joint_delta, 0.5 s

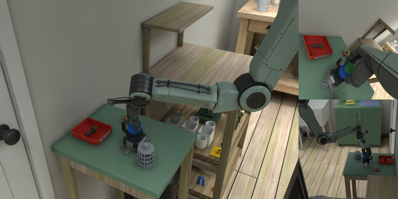R joints -14 11 89 -37 -94 81, 582 0 98, 1 0 -100, 32 -95 0, 39, tips 7 27 147, 33 83 149, 8 86 150, -13 51 67. Torso joints 826. Camera 329 860 772, 19 -82 -53, -97 -23 1

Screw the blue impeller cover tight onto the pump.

R496519473493469553485t526552478i494474492m499472489r500500499
